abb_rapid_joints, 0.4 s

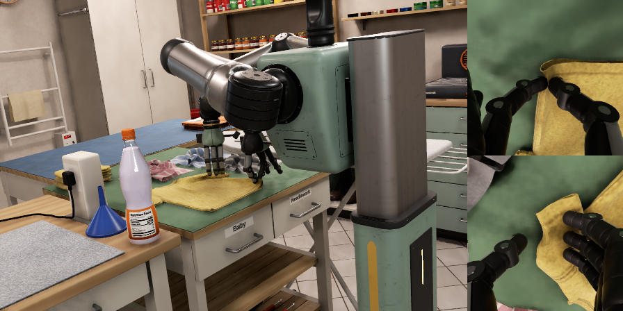R joints 106 19 -123 71 -66 29 11, 626 -165 886, -7 8 -99, -66 74 11, 38, tips 0 -29 145, 23 27 146, 0 27 147, -23 27 146. L joints 108 -11 -108 93 -67 16 105, 410 -133 894, 0 0 -100, 1 100 0, 0, tips 0 12 145, 23 -86 142, 0 -4 147, -23 -78 145. Torso joints 690. Base. Camera -607 1011 1347, 68 -70 -24, -73 -67 -10
T_ROB_R: MoveAbsJ [105.6,19.4,-123.5,71.2,-66.4,28.7,11.0], vmax, fine, tool0;
T_ROB_R: g_MoveTo 38.0;
T_ROB_R: Set_thumb [0.0,-28.6,144.8];
T_ROB_R: Set_index [23.0,26.8,146.4];
T_ROB_R: Set_middle [0.0,27.1,146.7];
T_ROB_R: Set_ring [-23.0,26.9,146.4];
T_ROB_L: MoveAbsJ [107.9,-11.1,-108.2,93.3,-67.2,16.1,104.6], vmax, fine, tool0;
T_ROB_L: g_MoveTo 0.0;
T_ROB_L: Set_thumb [0.0,12.2,145.3];
T_ROB_L: Set_index [23.0,-86.5,141.7];
T_ROB_L: Set_middle [0.0,-4.1,147.4];
T_ROB_L: Set_ring [-23.0,-78.1,145.1];
Set_torso [690.2];
Set_base [0.0,0.0,0.0];

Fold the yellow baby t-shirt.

T_ROB_R: MoveAbsJ [105.3,19.5,-123.4,71.5,-66.0,28.2,11.2], vmax, fine, tool0;
T_ROB_R: g_MoveTo 38.3;
T_ROB_R: Set_thumb [0.0,-28.7,144.8];
T_ROB_R: Set_index [23.0,27.3,146.3];
T_ROB_R: Set_middle [0.0,27.2,147.0];
T_ROB_R: Set_ring [-23.0,27.3,146.2];
T_ROB_L: Set_thumb [0.0,-1.2,139.7];
T_ROB_L: Set_index [23.0,-89.1,139.7];
T_ROB_L: Set_middle [0.0,14.5,137.1];
T_ROB_L: Set_ring [-23.0,-78.1,145.2];
